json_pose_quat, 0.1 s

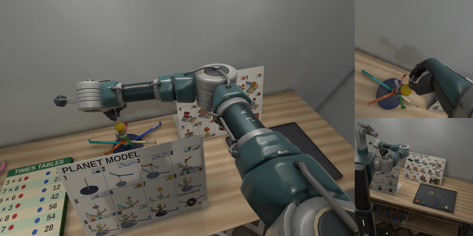R 616 13 204, -1 -1 -100, 93 -36 -1, 6, tips 15 37 124, 24 59 125, 6 57 125, -10 41 60, -21 40 55. Base. Head -24 50. Camera 125 -34 707, 59 -26 -77, -41 -91 0
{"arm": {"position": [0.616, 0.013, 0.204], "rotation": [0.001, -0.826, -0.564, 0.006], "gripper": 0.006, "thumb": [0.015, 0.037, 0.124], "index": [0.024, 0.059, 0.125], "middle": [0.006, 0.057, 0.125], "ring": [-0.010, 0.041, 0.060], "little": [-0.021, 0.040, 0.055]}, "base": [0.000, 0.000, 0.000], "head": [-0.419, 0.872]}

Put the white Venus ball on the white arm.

{"arm": {"position": [0.628, 0.031, 0.179], "rotation": [-0.002, -0.848, -0.530, 0.004], "gripper": 0.000, "thumb": [0.016, 0.041, 0.124], "index": [0.023, 0.057, 0.125], "middle": [0.006, 0.056, 0.125], "ring": [-0.010, 0.042, 0.060]}}
